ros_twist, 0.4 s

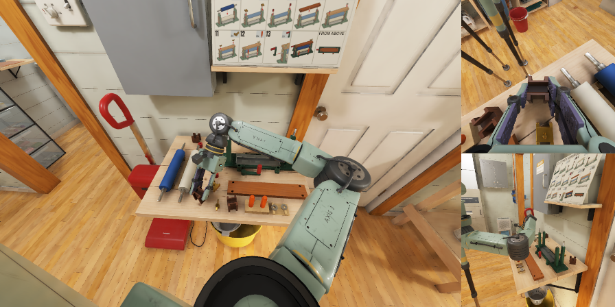R 477 237 69, -61 11 -79, 26 96 -7, 33. Base. Head 21 43. Camera 233 30 541, 68 26 -69, 36 -93 0

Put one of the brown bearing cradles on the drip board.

twist: {linear: {x: 0.145, y: -0.108, z: 0.148}, angular: {x: -0.57, y: -0.50, z: -1.16}}
gripper: {position: 0.024}
cmd_vel: {linear: {x: 0.000, y: 0.000}, angular: {z: 0.000}}
head: {pan: 0.00, tilt: 0.00}
